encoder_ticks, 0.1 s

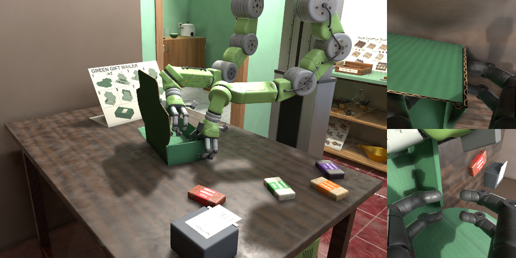R joints -15 3 31 66 66 -91 -45, 557 87 118, 20 69 -70, 2 71 71, 24, tips 18 -21 131, 18 19 131, -18 19 131, -18 -20 131. L joints -16 -34 64 60 24 -85 -45, 469 91 17, 30 -8 -95, -7 99 -10, 34, tips 18 25 131, 18 -25 131, -18 -25 131, -18 24 131. Torso joints 707. Base. Camera 1003 1071 544, -43 -83 -35, -89 45 2
1882,2080,2405,2796,2804,1017,1542,24,18,-21,131,18,19,131,-18,19,131,-18,-20,131,1871,1660,2771,2730,2325,1083,1534,34,18,25,131,18,-25,131,-18,-25,131,-18,24,131,707,0,0,2048

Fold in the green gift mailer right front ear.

1907,2042,2462,2831,2784,869,1573,49,18,-32,132,18,33,131,-18,33,131,-18,-32,131,1871,1660,2771,2731,2325,1084,1534,40,18,28,131,18,-28,131,-18,-28,131,-18,27,131,707,0,0,2048
